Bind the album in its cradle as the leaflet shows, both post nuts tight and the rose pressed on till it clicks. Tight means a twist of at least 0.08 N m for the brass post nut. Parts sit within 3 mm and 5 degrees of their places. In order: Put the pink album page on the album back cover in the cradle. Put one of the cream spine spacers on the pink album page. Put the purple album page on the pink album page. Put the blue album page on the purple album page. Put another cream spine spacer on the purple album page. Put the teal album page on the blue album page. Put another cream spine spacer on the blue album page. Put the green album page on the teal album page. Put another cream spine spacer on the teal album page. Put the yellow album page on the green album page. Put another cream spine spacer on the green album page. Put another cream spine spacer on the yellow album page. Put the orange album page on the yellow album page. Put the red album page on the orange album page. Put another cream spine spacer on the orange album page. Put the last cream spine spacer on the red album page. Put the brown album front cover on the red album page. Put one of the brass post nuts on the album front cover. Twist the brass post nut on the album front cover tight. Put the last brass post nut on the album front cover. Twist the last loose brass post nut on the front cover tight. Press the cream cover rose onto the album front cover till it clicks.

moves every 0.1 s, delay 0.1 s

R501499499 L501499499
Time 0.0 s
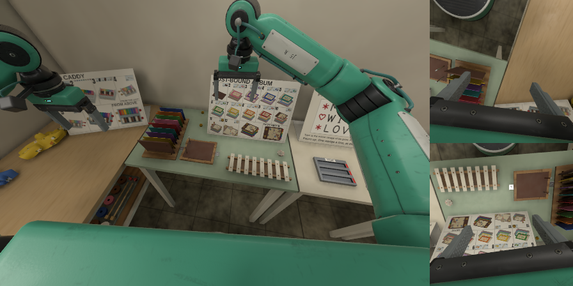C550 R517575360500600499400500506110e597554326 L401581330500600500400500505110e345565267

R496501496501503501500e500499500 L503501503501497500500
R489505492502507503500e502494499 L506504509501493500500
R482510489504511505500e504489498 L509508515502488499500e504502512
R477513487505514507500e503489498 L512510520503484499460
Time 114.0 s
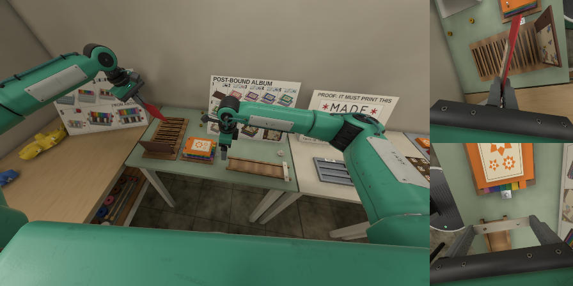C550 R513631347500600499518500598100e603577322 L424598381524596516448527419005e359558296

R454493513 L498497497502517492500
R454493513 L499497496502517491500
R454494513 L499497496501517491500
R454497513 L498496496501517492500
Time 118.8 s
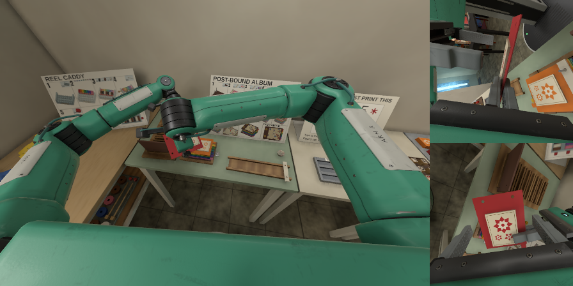C550 R469602335477587544461450578110e572555331 L477606348549549428478587545005e388584319

hold
hold
hold
L502499499
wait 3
R500509504501500500500
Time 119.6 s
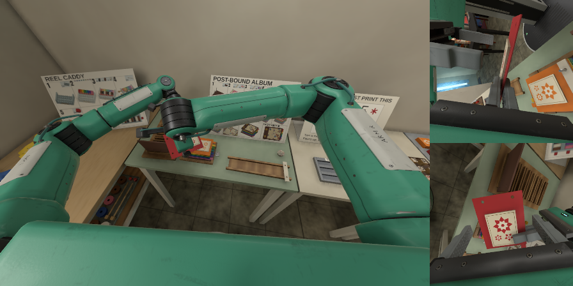C550 R469602335477587544461450578110e572555331 L478606348549549428478587545005e388584319

R498519508502501500500
R497519508
R498513506
R500506503
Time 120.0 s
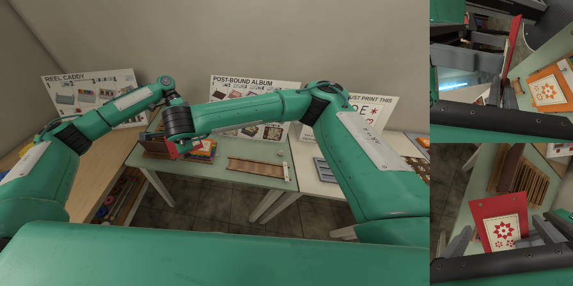C550 R468607337478586546462449577110e571558331 L478606348549549428478587545005e388584319

R500501500
hold
hold
R501499499500500500484
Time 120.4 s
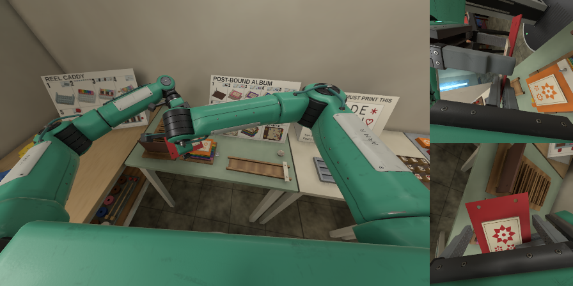C550 R468610339478586546462449577110e571560331 L478606348549549428478587545005e388584319

hold
hold
hold
L501499499500500500515
L501499499500500500513
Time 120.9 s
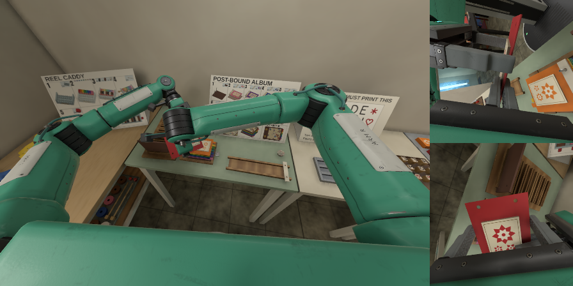C550 R468610339478586546462449577099e571560331 L478606348549549428478587545005e388584319

hold
hold
L500497501
L495491510
